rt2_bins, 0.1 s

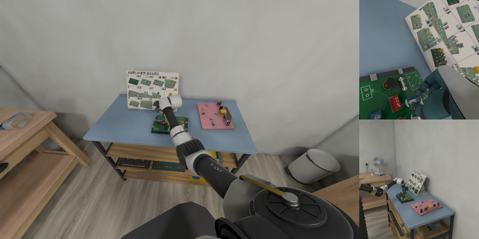R 692 -230 59, 0 -1 -100, 99 15 0, 4, tips 15 32 124, 16 58 125, 7 45 63, -10 42 56, -22 42 51. Base. Head -26 41. Camera 86 -40 636, 65 -33 -68, -43 -90 1

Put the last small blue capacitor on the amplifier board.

0 128 128 127 127 129 125 255 128 128 128 128 128 128 128 128 128 128 128 128 128 128 128 128 128 128 128 128
